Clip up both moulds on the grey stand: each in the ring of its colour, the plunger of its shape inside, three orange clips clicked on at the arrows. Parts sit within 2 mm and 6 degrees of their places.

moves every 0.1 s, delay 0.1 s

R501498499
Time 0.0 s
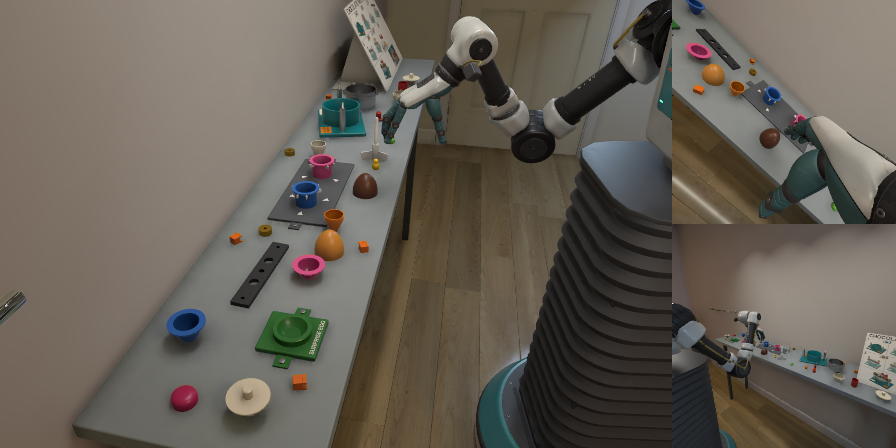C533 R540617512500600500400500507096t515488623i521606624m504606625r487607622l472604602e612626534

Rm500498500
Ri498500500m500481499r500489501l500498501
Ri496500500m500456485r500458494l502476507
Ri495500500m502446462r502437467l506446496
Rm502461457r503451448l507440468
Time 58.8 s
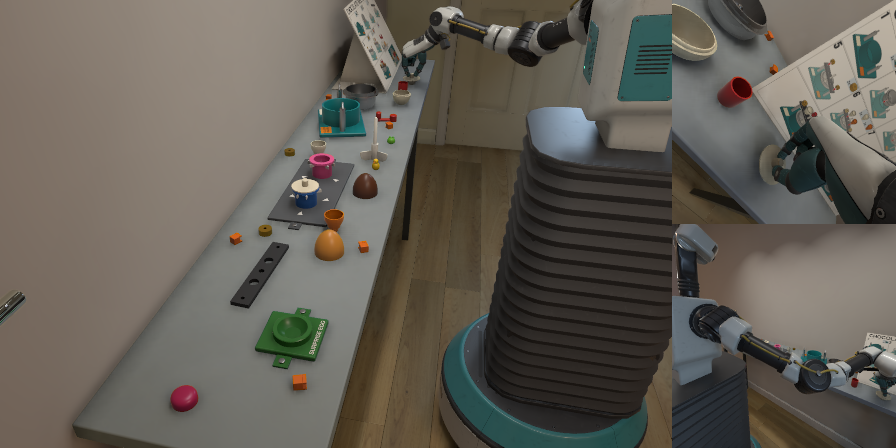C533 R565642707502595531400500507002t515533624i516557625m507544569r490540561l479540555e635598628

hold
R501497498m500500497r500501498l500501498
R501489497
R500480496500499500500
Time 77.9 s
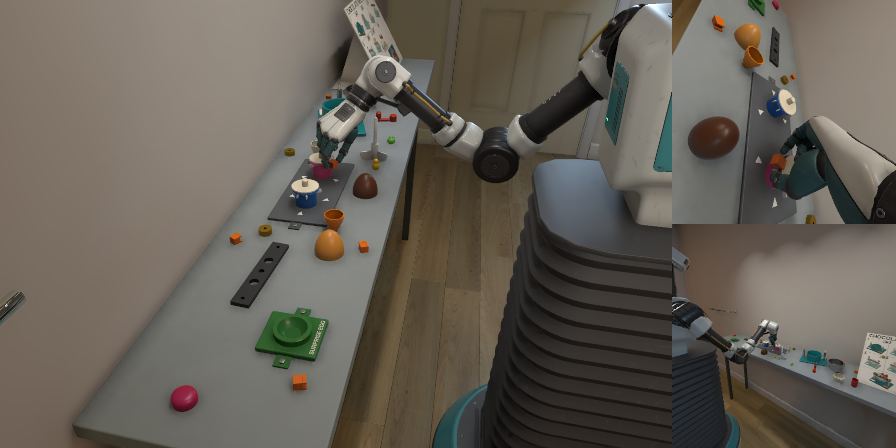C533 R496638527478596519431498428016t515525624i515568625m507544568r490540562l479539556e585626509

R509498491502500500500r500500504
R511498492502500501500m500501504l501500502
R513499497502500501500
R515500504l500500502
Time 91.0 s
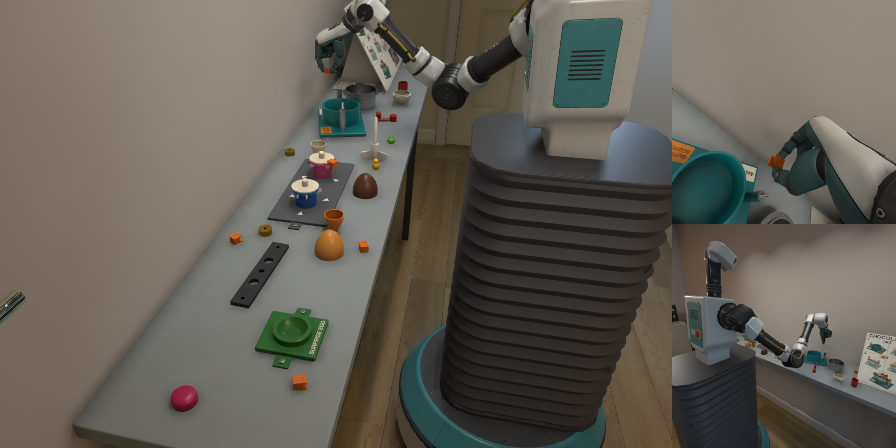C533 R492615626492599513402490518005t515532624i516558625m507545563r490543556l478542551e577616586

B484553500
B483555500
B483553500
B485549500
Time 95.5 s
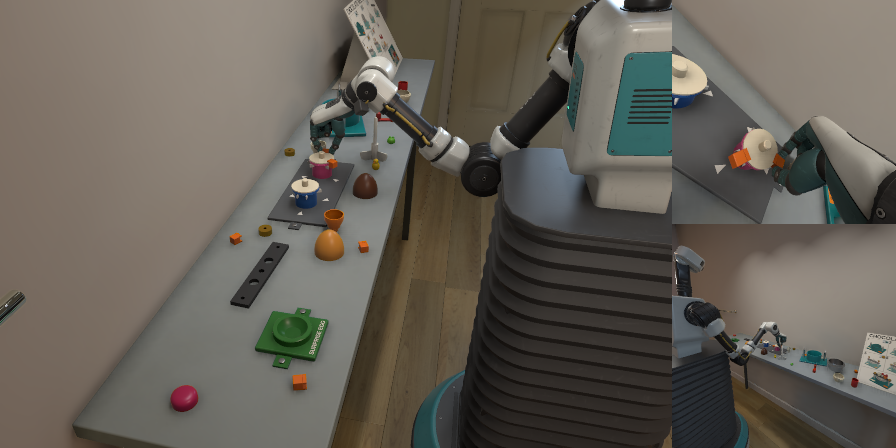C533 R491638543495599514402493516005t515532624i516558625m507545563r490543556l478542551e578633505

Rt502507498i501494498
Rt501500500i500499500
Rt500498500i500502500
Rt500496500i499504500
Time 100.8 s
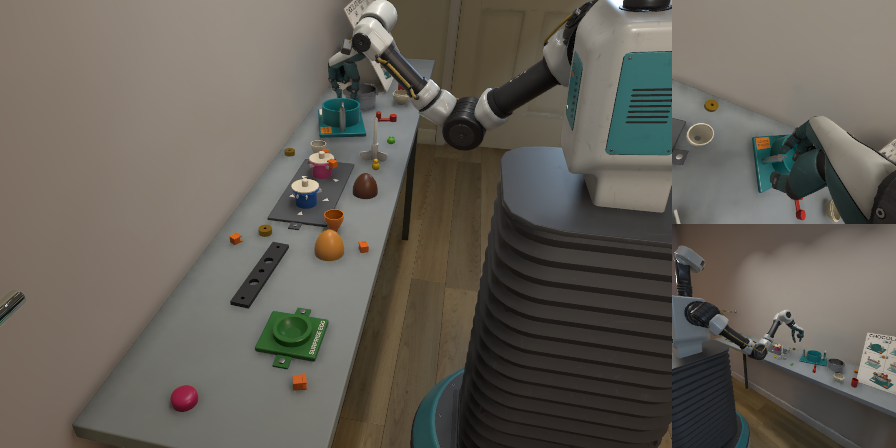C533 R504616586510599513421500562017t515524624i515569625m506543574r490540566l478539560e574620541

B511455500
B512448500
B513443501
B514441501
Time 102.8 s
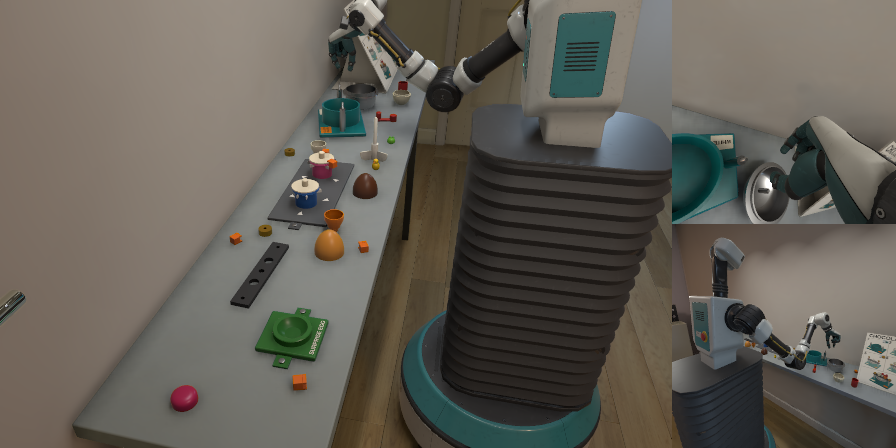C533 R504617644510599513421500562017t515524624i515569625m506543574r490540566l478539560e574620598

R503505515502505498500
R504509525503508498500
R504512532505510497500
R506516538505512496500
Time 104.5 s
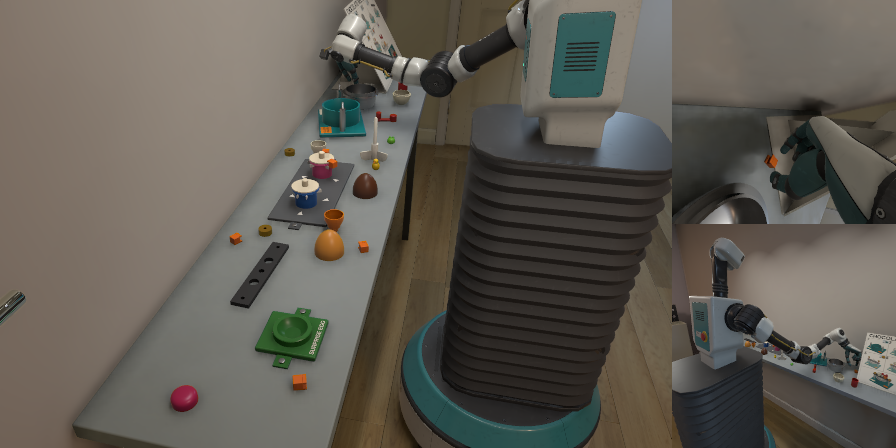C533 R512640681535592518454500589017t515524624i515569625m506543574r490540566l478539560e570612605

R508512510500499500500
R510516512
R508515510
R505511506
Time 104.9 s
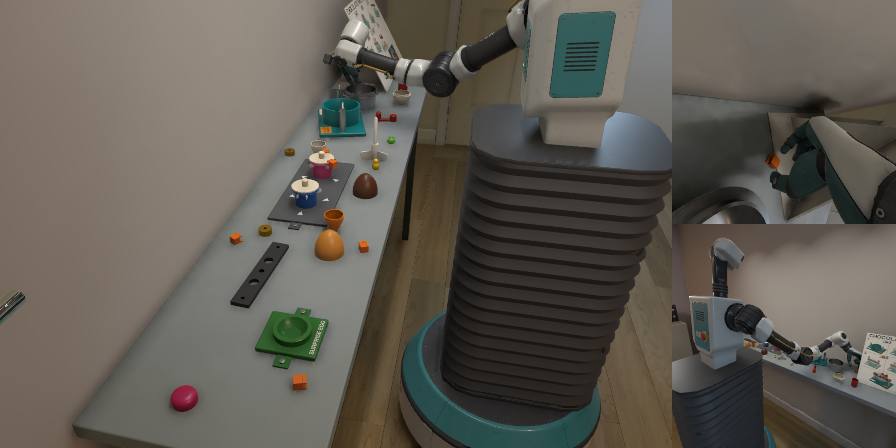C533 R515646686535592518453500588017t515524624i515569625m506543574r490540566l478539560e573612607

R503507502
R502503500
hold
hold
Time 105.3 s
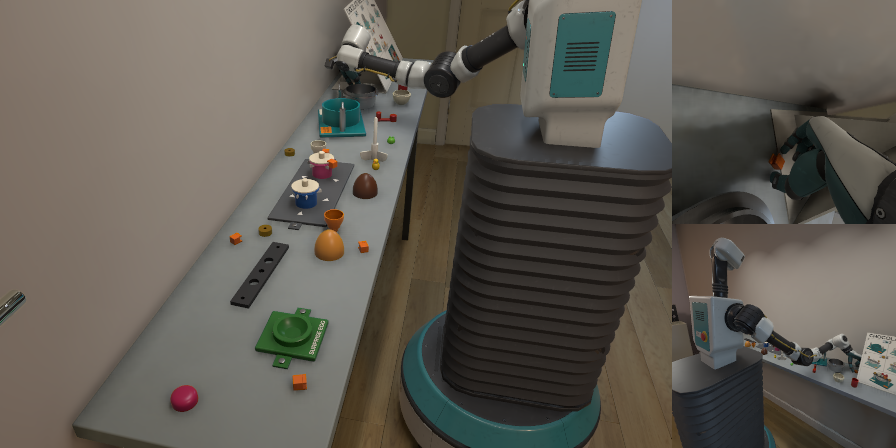C533 R515648687534592519453500588017t515524624i515569625m506543574r490540566l478539560e573613607

Rt500505500i500495500
hold
Rt500505500i500495500
Rt500504500i501494500
Rt500504500i501494500
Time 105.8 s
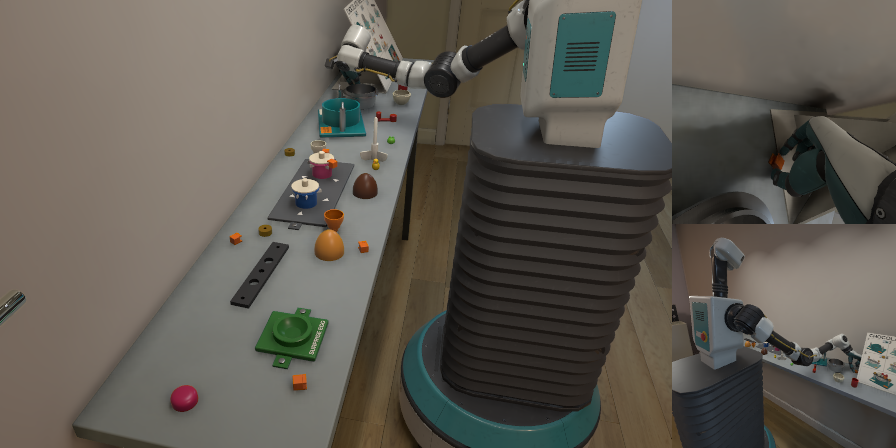C533 R515648687534592519453499588010t515530624i515566626m506543574r490540566l478539560e573612607

R501500498i501493499
Rt500504500i501492499
Rt500499500i501493500
Rt500501499i500498499
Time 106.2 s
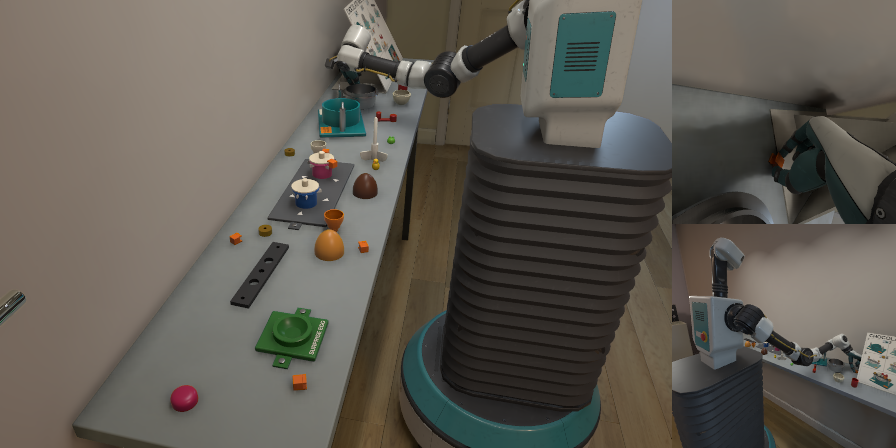C533 R515648687534592519453499588005t515532625i515561626m506543574r490540566l478539560e573612607

Rt500507498i501493497m500500499r500500499l500500499
Rt501513496i502489495m500500497r500500497l501500497
Rt501515496i502486495
Rm500500497r500500497l501501497
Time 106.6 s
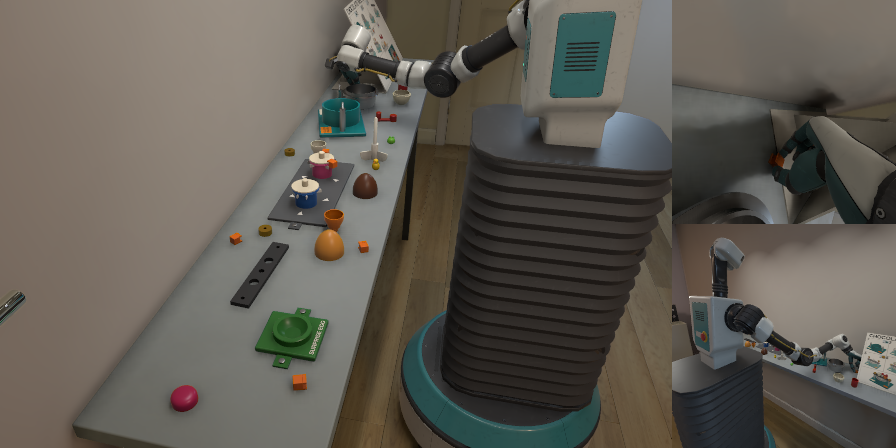C533 R515648687534592519453499588003t515534624i516560625m507544572r490540564l479539558e573612607

Rt502513496m500500497r500500497
Rm500500497l500500498
Rm500500497r500500497l500500498
hold
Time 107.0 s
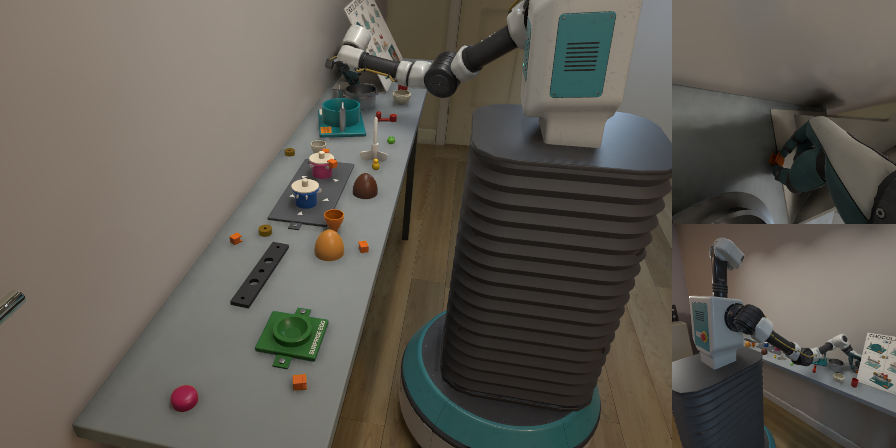C533 R515648687534592519453499588003t515534624i516560625m507544569r490540561l479540555e573612607

Rm500500497r500501497l500501498
R499495495
R497488491m500500497l500501498
R496477484500502500500t501510497i502488496m500500497r500501499
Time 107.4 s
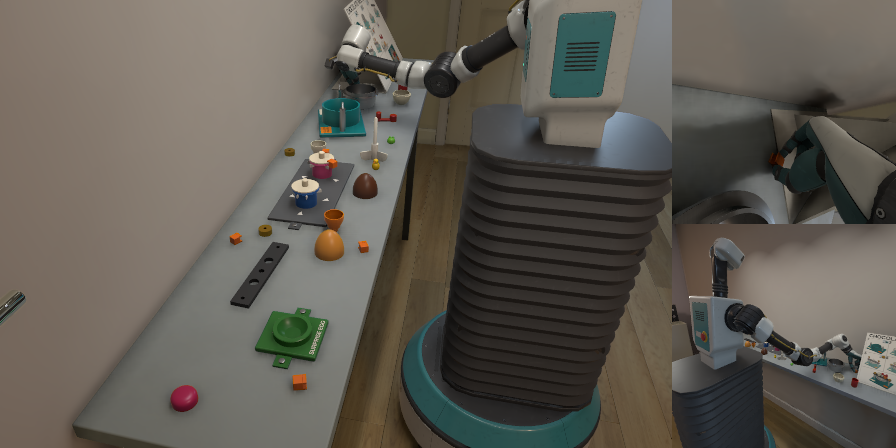C533 R515647685535592518453500588003t515534624i516560625m507544565r490541557l478541552e573613607

R496467476501503500500t501506498i501492498m500501498
R498461468501504500500t501504499i501494499r499502500
R500459462501505500500t501507498i501493498
R502460461501505500500t501509497i501491497r500501500
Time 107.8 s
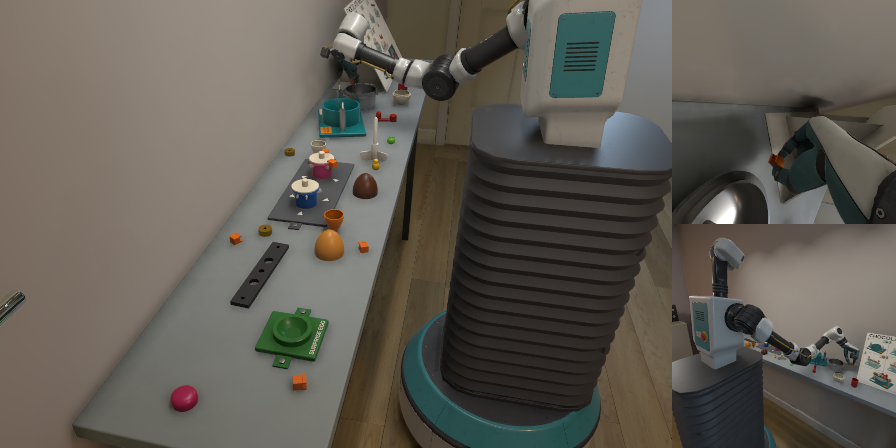C533 R514633674535592518458498591004t515533624i516560626m507545563r490542557l478541551e571614603

R503462462501504499500t501510497i501490496r500501499
R504467467501504499500t501511496i502488496
R503475473t501513496i502487496
R503484483500502500500
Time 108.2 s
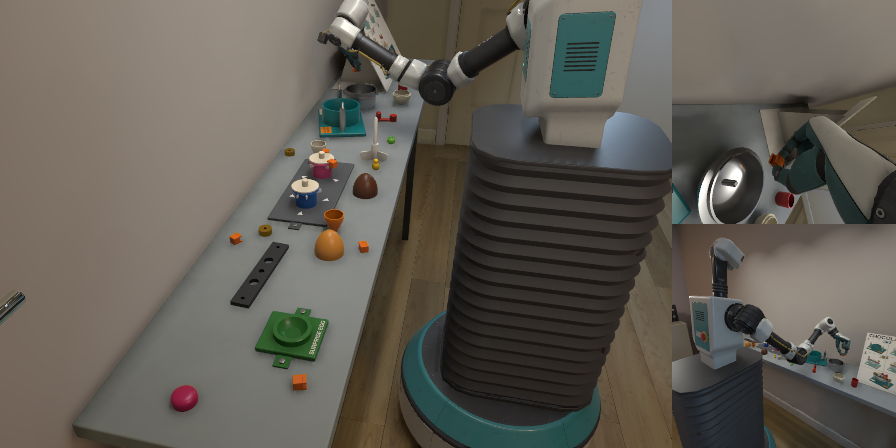C533 R514621661536592518462497593003t515534624i516560625m507545563r490543556l478541551e568615597

R502491492t502511497i502489496m500500499l500501499
Rt501507499i501493498
Rt501505499i501495499m500500501l501500500
Rr500499501l501499501
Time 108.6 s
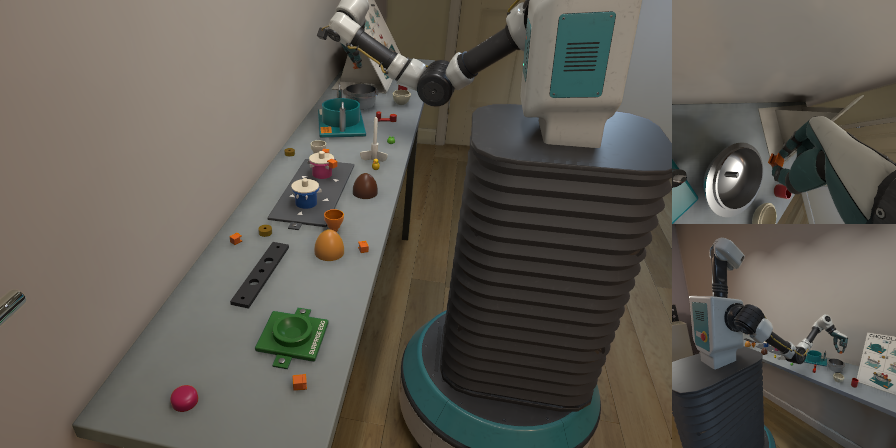C533 R515619659536592517463497593004t515533624i516560626m507545563r490543556l478542551e567615596

Rt501506498i501494498m500500502l501499502
B499503500
B498509500
B497517500
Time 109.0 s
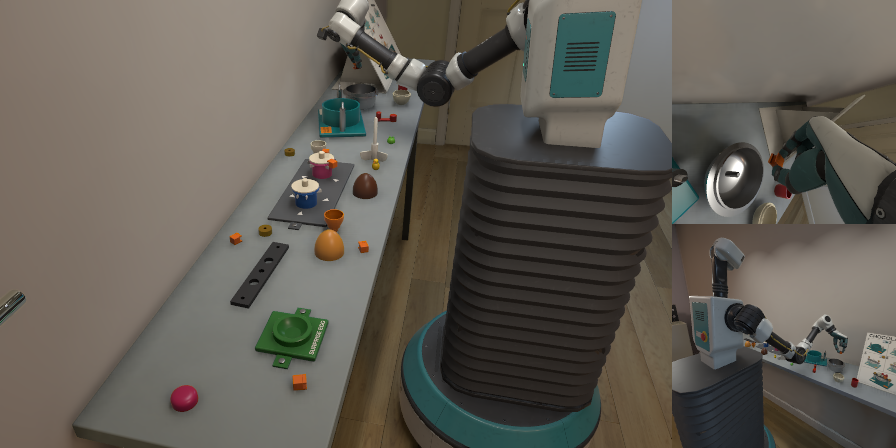C533 R515620658536592517463498593004t515533624i516560625m507545564r490542557l479541552e567615595

B496524500
B494530500
B493535500
B492541500
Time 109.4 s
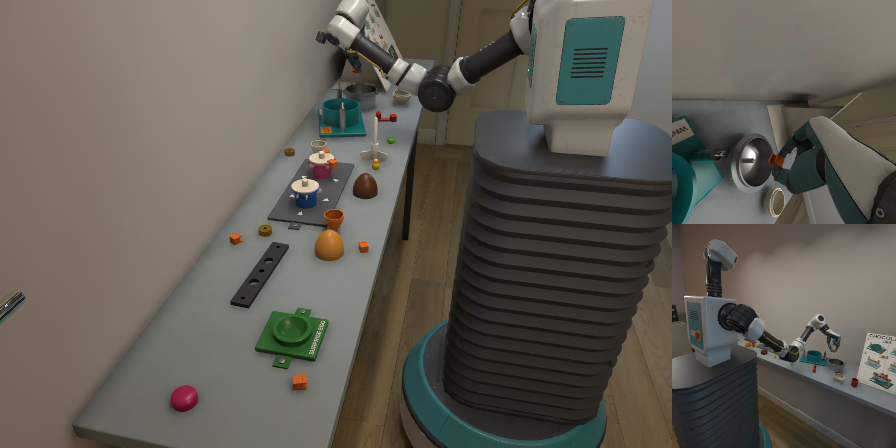C533 R514619645536592517463497593004t515533624i516560625m507545565r490542557l479541552e566615581

B492546500
B491551500
B489556500
B488559500
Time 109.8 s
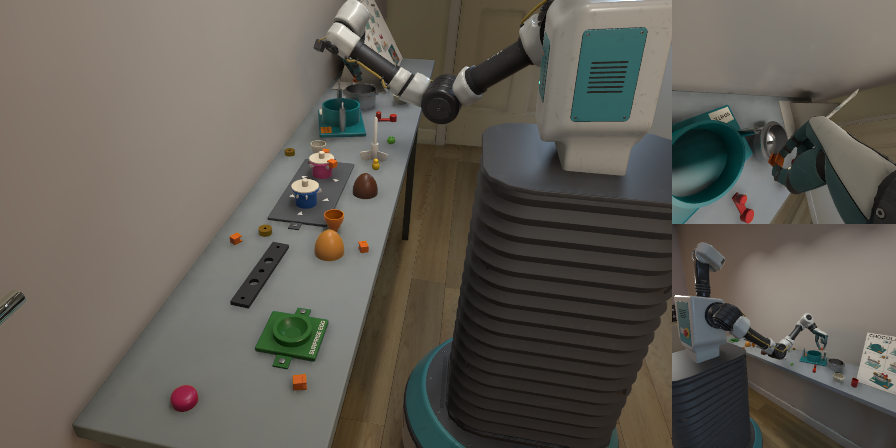C533 R513619622536592517463498593004t515533624i516560625m507545565r490542557l479541552e565615559

B488562500
B488564500
B488567501
B487568501
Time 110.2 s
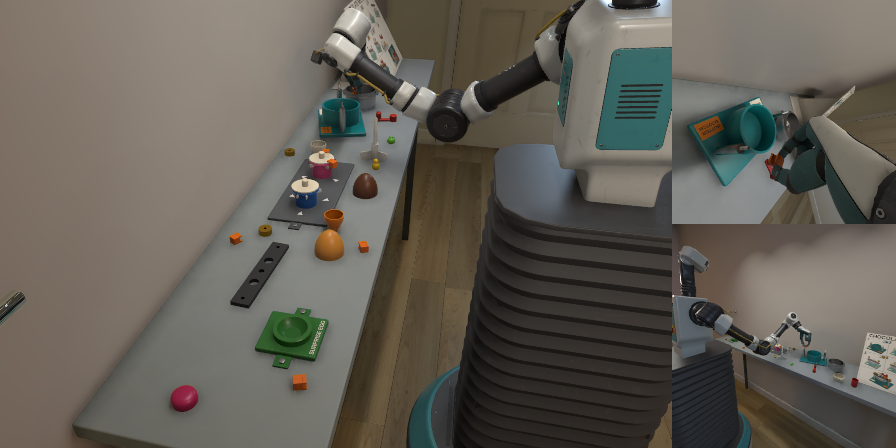C533 R512619594536592517463497593004t515533624i516560625m507545565r490542557l479541552e564615530

B487568500
B487568500
B488566500
B488565500
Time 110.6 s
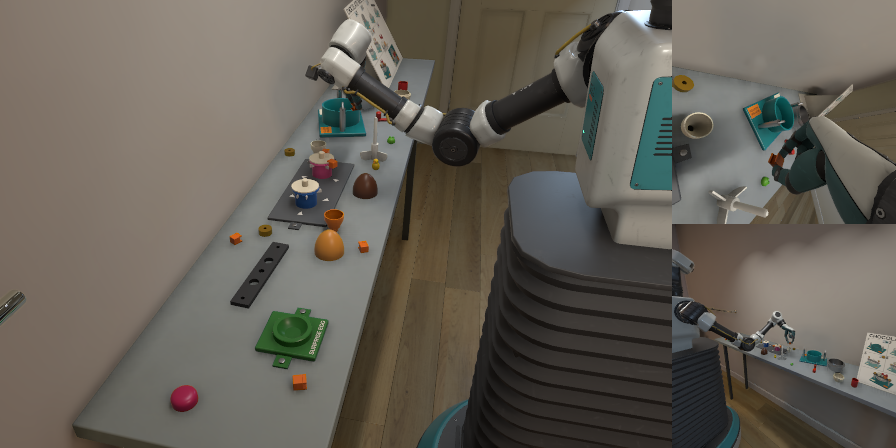C533 R510619563536592517463497593004t515533624i516560625m507545565r490542557l479541552e562615500

B488562500
R501499499 B488560500
B489556500
B490552500
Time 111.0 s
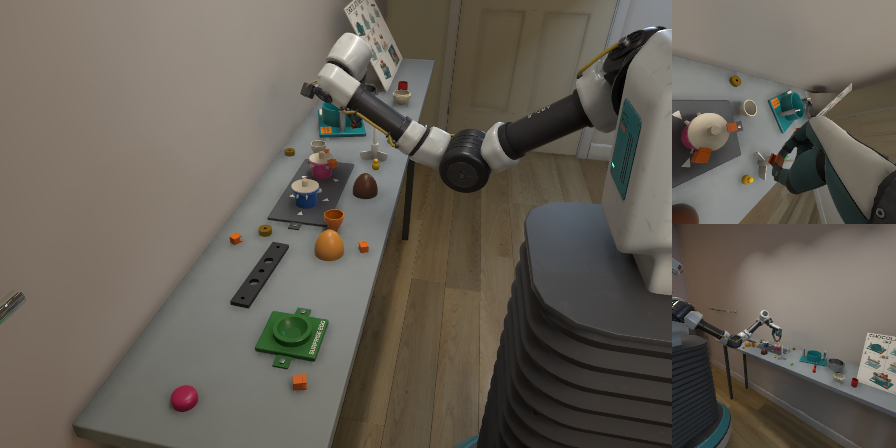C533 R509619536536592517463497593004t515533624i516560625m507545565r490542557l479541552e561615473

B491548500
B492543500
B493537500
B494530500
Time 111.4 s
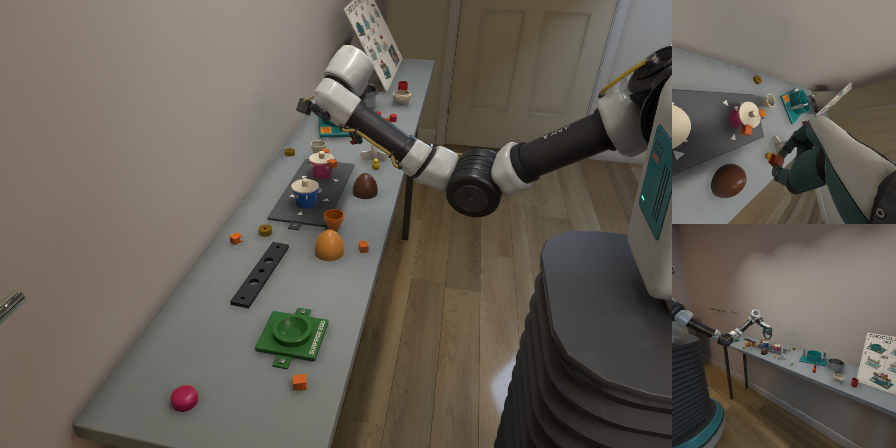C533 R508619516536592517463497593004t515533624i516560625m507545565r490542557l479541552e560615454

B495524500
B497518500
B498512500
R500498499
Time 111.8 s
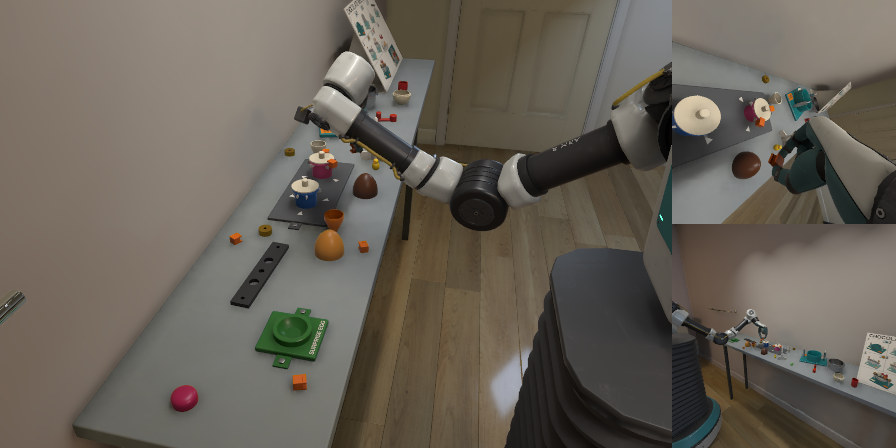C533 R508619508536592517463497593004t515533624i516560625m507545565r490542557l479541552e560615445

hold
hold
hold
hold
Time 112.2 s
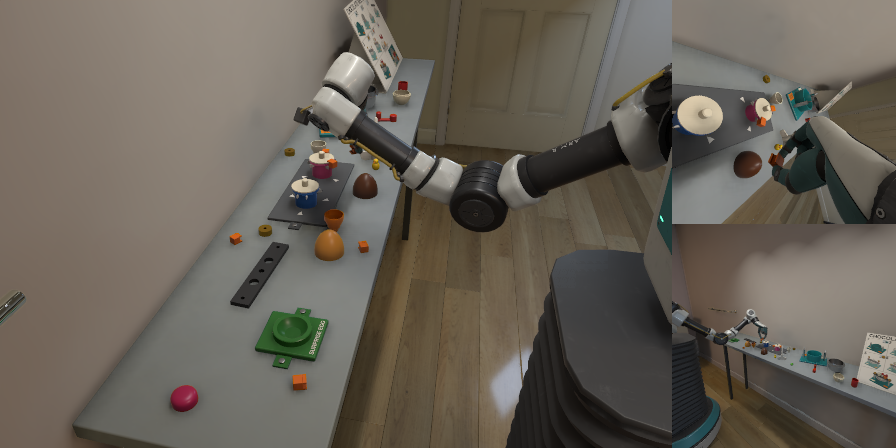C533 R508619508536592517463498593004t515533624i516560625m507545565r490542557l479541552e560615445

hold
hold
hold
hold
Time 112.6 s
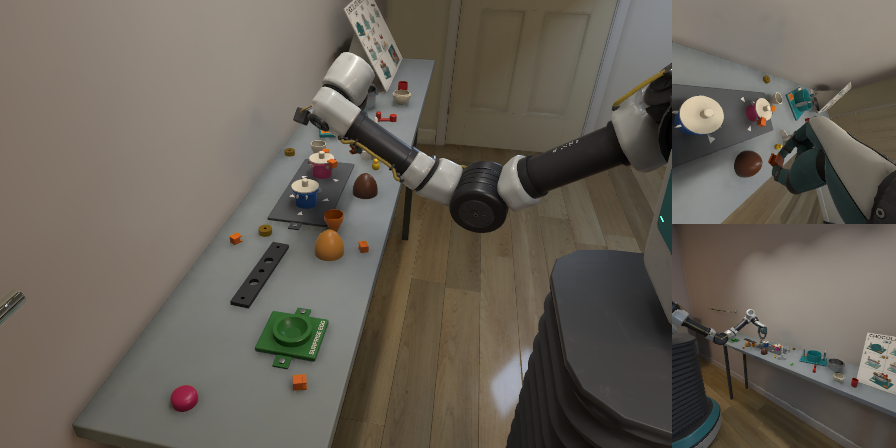C533 R507619508536592517463497593004t515533624i516560625m507545565r490542557l479541552e560615445

R496504497
R490510495500501500500
R483519493501502500500
R478524492501502500500
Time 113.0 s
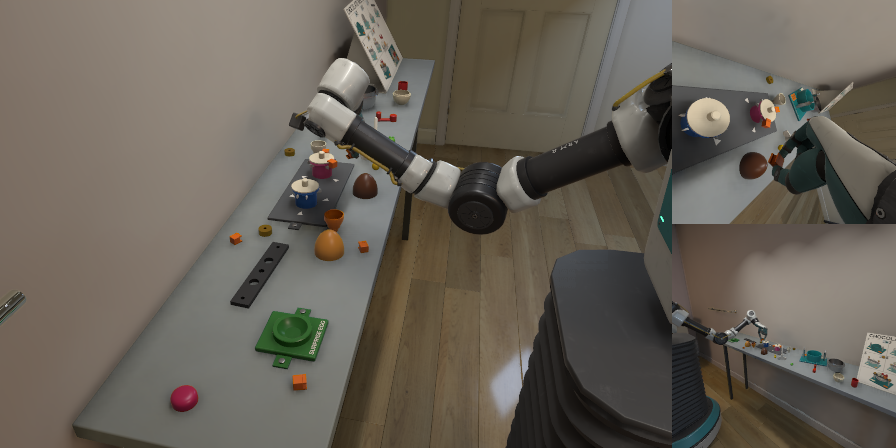C533 R504624507537591517464497593004t515533624i516560625m507545565r490542557l479541552e558615442

R476529491501502500500
R477528492501502501500
R482525493
R488517495500501500500t502507498
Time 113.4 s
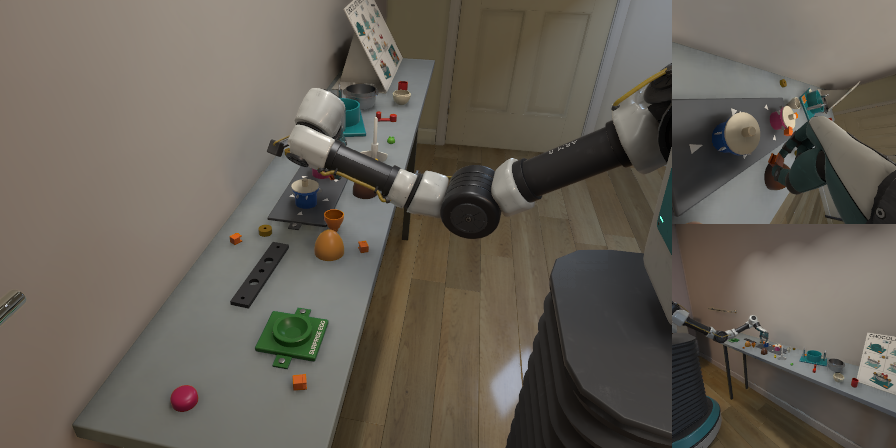C533 R494635504537591516467497594004t515533624i516560625m507545565r490542557l479541552e553613437

R494508497500501500500t502506498
hold
Rt500506499
Rr500500501
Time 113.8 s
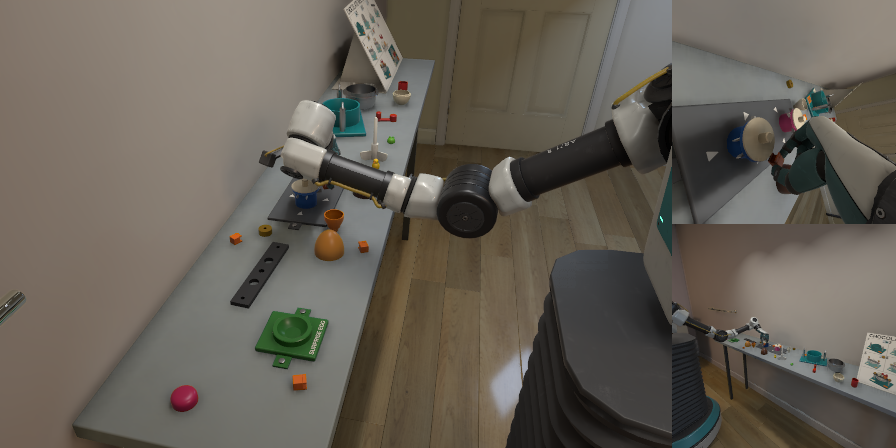C533 R493638503538591516468497595004t517533624i516560625m507545565r490542557l479541552e552612437

hold
R500498498
R497497498500499501500
R495497498
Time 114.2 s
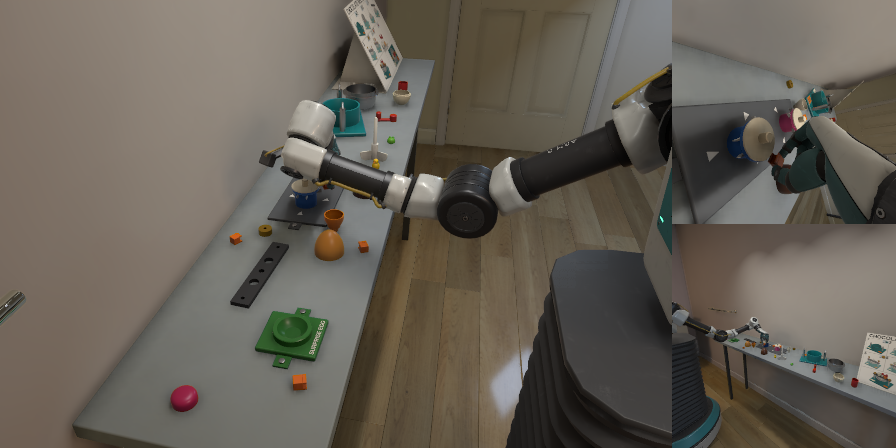C533 R492638503537591516467497594004t516533624i516560625m507545565r490542558l479541553e552612436

R495497498500499501500
R496498497
R496498497
R496498497
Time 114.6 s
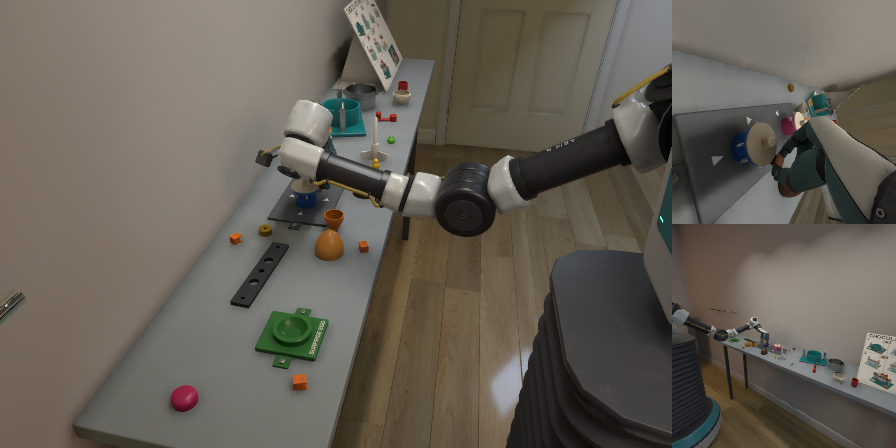C533 R490638503536592516467496594004t516533624i516560625m507545565r490542558l479541553e551611436

R497498498
hold
hold
Rt501505499i500495499
